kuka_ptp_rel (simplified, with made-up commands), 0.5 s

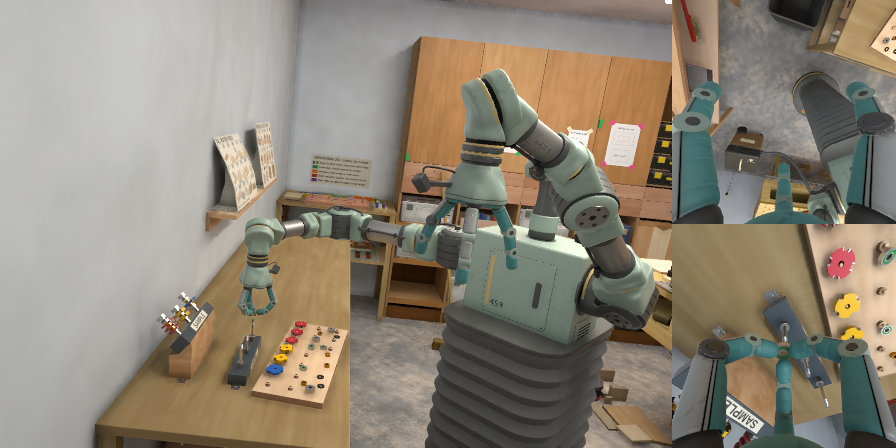R joints 86 81 -89 79 -123 105 70, 406 -617 112, 0 0 -100, 27 96 0, 15, tips 0 -16 132, 13 8 132, -13 7 131. L joints 132 -1 -130 24 -102 153 -133, 562 113 504, 0 0 -100, 0 -100 0, 142, tips 0 82 147, 71 -41 147, -71 -41 147. Torso joints 409. Base. Camera 1254 514 711, -69 -69 -22, -72 69 10

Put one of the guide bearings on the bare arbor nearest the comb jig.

R: PTP_REL {A1 -1.62, A2 -0.34, A3 -0.04, A4 -0.16, A5 1.10, A6 -2.27, A7 1.23}
R: GRIP(0.2)
